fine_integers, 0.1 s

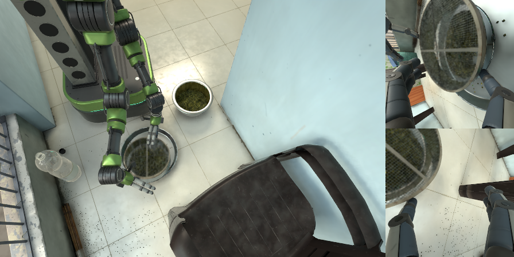R 92 -684 148, 61 -28 -75, 50 -60 63, 126, tips 0 -74 146, 12 74 147, -12 74 147. L 174 -446 107, -30 -77 -56, 21 52 -83, 112, tips 0 66 145, 12 -63 147, -12 -63 147. Camera 230 -930 1290, 13 39 -91, 97 -23 4
9243,-68359,14792,23267,9846,6496,12610,0,-7411,14589,1151,7363,14674,-1152,7363,14674,17371,-44641,10700,-4914,-25896,13747,11217,0,6620,14506,1151,-6308,14697,-1152,-6307,14697

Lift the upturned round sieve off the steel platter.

9302,-68242,14593,23388,9709,6582,12610,0,-7483,14560,1152,7360,14675,-1152,7360,14675,17328,-44814,12115,-4997,-25746,13856,9912,0,6320,14606,1152,-6342,14709,-1152,-6342,14709
